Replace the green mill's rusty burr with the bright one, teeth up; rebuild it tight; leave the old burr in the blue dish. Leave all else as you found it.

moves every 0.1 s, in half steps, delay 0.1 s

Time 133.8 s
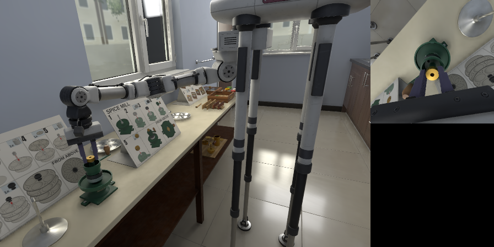C521 R411595409500600500412499452026e462547483

R499502502501606498511
R499502502501568498500
hold
hold
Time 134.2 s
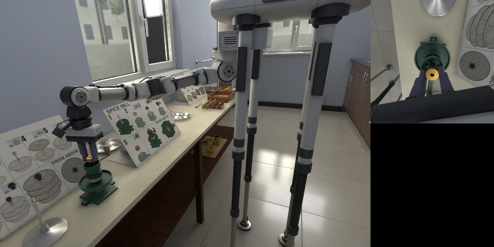C521 R411595409500600500402500519026e462548483

hold
R503500499500500500500
R501498498500492500500
R500500500500454500500e498490503
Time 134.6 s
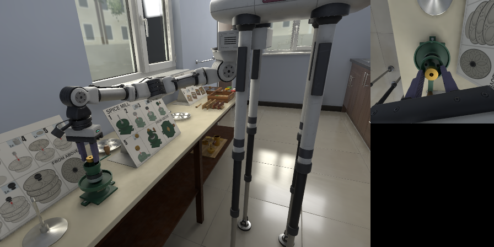C521 R411595409500600500402500521037e462548483

R500500500500414500500
R500500500499392502500
R501498498499386502500
R500500500500386500500e500492504
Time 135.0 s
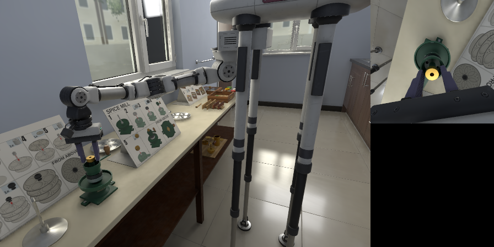C521 R411595409500600500405500470037e462547483

R500500500500388500500
R499500502500388500500
R500500500500386500500e499492502
R500500500500386500500
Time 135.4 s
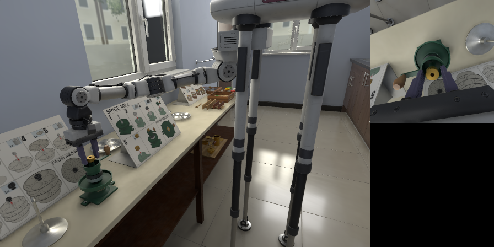C521 R411595409499600500457500410037e462546484

R500498500498388499500
R500500500498388499500e498488503
R500500500500388500500
R500500500499386502500
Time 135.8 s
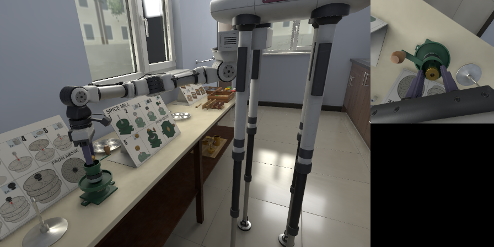C521 R411595409500600500536499407037e461544484

R501500498499386502500
R500500500500388500500
R500500500500388500500e499490497
R500500500500386500500
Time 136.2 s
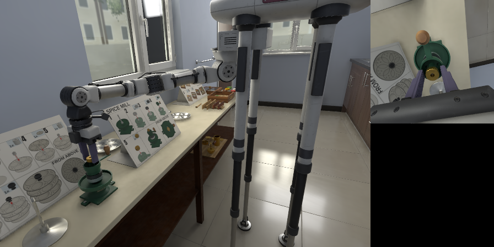C521 R411595409500600500593500462037e461543484

R499498502499386502500
R500500500500388500500
R500500500500388500500e500494500
R501500498500386500500
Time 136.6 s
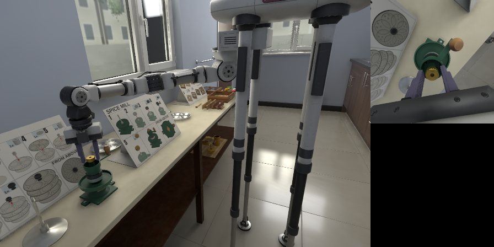C521 R411595409500600500591500542037e461542484

R500500500497386501500
R500500500498388499500e501496503
R499500502500388500500
R500500500499386502500
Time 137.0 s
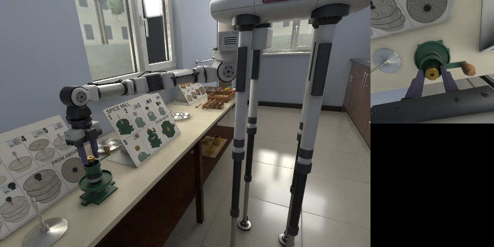C521 R411595409500600500532500595037e461541485

R501500498499386502500e498492503
R500500500499388502500
R498498499500396500500
R500500500500432500500
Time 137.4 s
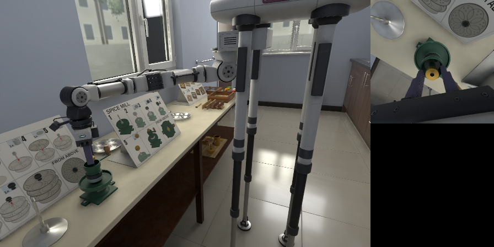C521 R411595409499600500452500588037e461540485

hold
R500502500500496500500
hold
R500500500
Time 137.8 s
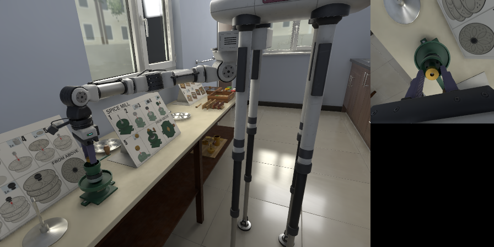C521 R411595409500600500428499570037e461540485

R500500500500500500463
hold
R500500500
hold
hold
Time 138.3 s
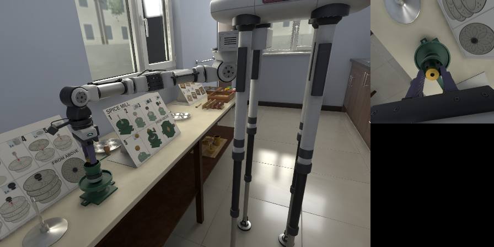C521 R411595409500600500428499570029e461540484

hold
R500500500500508500500
R500500500500546500500
R500500500500586500500e500500500
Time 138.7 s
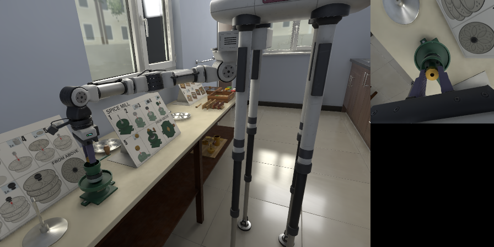C521 R411595409500600500432499573026e461540485

R500500500500608500500
R500500500500612500500
R500500500501614498500e502498501
R500500500501614498500
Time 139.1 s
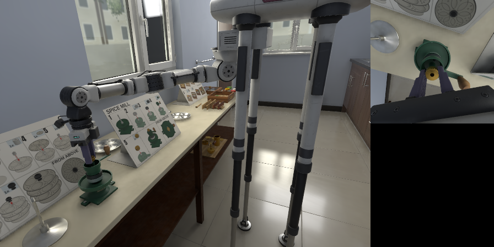C521 R411595409500600500502500600026e461541485

R500500500501614498500
R500500500501612498500
R500500500501612498500e501500498
R500500500501614498500
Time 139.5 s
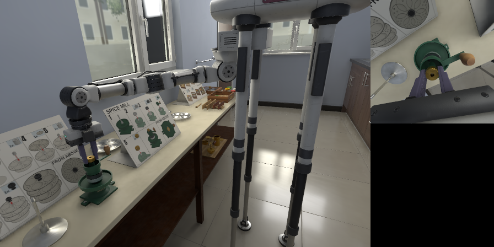C521 R411595409500600500574500567026e461542485

R500500500501614498500
R500500500501612498500
R500500500501612498500e503504499
R500500500501614498500
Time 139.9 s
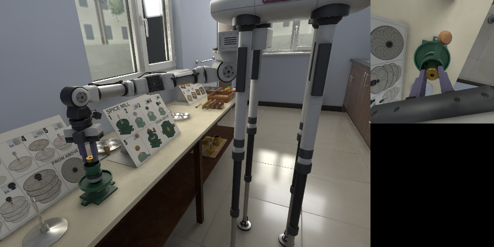C521 R411595409499600500600501492026e461543485

R500500500501614498500
R500500500501612498500e502502497
R500500500499612497500
R500500500499614497500
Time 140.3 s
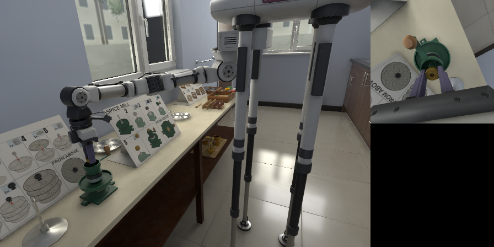C521 R411596409499600500562501422026e461544484

R500500500501614498500e502502497
R500500500501612498500
R500500500500612500500
R500500500500614500500
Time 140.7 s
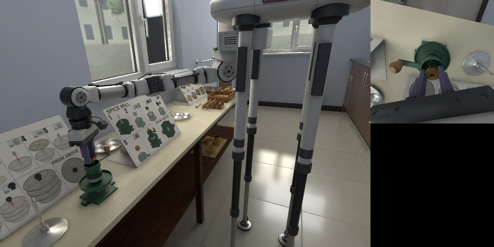C521 R411596409500600500486500401026e462544484

R500500500500614500500e500502500
R500500500500614500500
R500500500501612498500
R500500500501612498500
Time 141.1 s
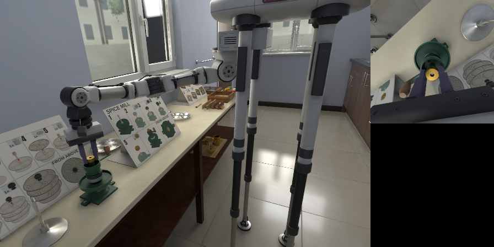C521 R411596409499600500418500443026e462546484

R500500500500614500500e501508498
R500500500500606500511
R500500500501568498500
hold
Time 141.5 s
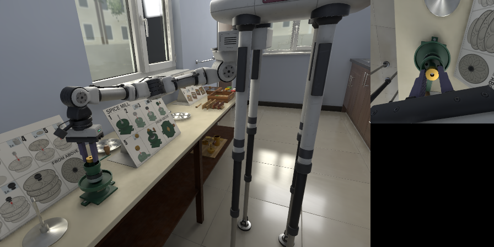C521 R411596409499600500401499516026e462548483

R500500500500504500500
R500500500500492500500
R500500500500456500500
R500500500500418500500e498490503
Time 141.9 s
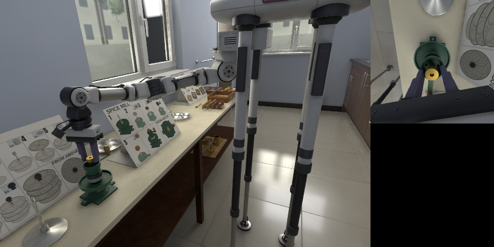C521 R411596409500600500401500516037e462548483

R500500500500398500500
R500500500498394499500
R502502501498394499500
R500502500499394502500e495490504
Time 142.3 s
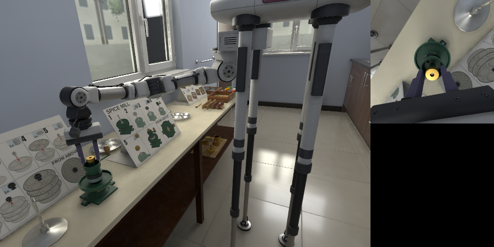C521 R411596409500600500416500446037e462547483

R500500500499394502500
R500498500500394500500
R500498500500392500500
R500500500500392500500e499490502
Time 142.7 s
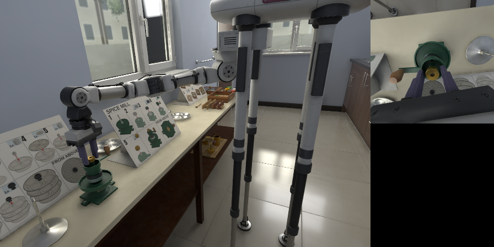C521 R411596409500600500477500403037e462545484

R500500500500394500500
R499500502500394500500
R500500500498394499500
R500500500498394499500e500492504
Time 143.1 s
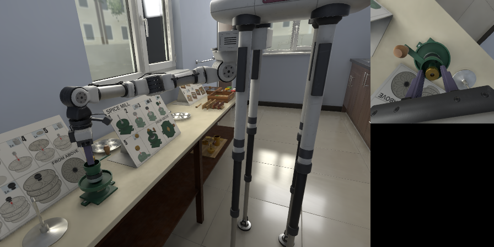C521 R411596409500600500552500414037e461544484

R500500500500394500500
R500500500499394502500
R500500500499392502500
R500500500500392500500e500490500
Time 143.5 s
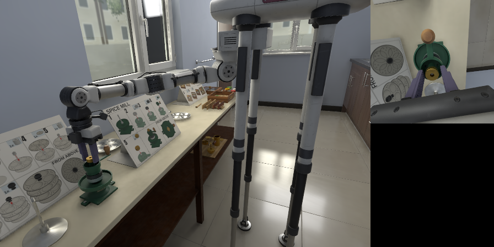C521 R411596409500600500597500474037e461543484

R501500498500394500500
R500500500500402500500
R500500500500436500500
R500500500
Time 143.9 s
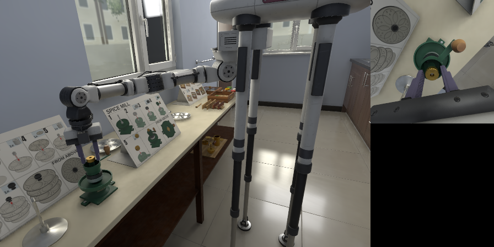C521 R411596409500600500590500545037e461542484

R500500500
R499500502500500500500
hold
R500500500
R500500500500500500463
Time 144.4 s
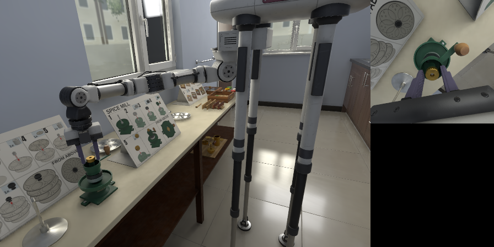C521 R411596409500600500587500549037e461542484

hold
hold
hold
hold
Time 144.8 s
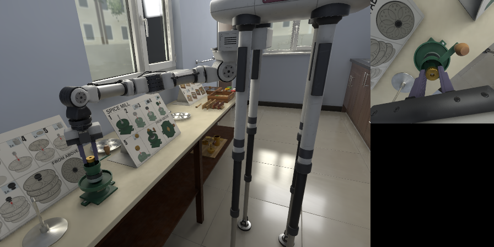C521 R411596409500600500587500549027e461542484

hold
R500500500500508500500
R500500500500542500500
R500500500500580500500
R500500500500600500500e499500502
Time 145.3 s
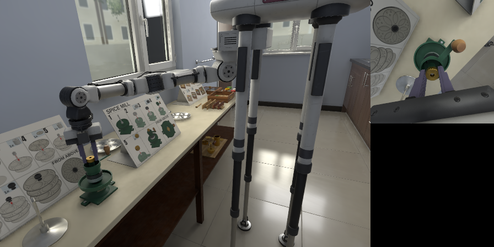C521 R411596409500600500595500531027e461542484

R500500500500604500500
R500502500500606500500
R500502500501606498500
R500502500501604498500e501502498
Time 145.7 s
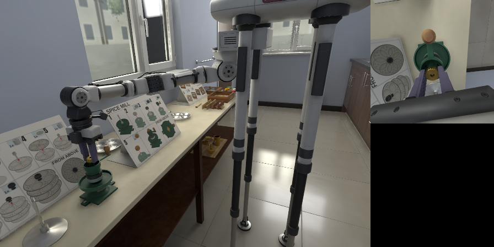C521 R411596409500600500590500457027e461543485

R500502500501604498500
R500502500501606498500
R500502500501606498500
R500502500500606500500e498502499
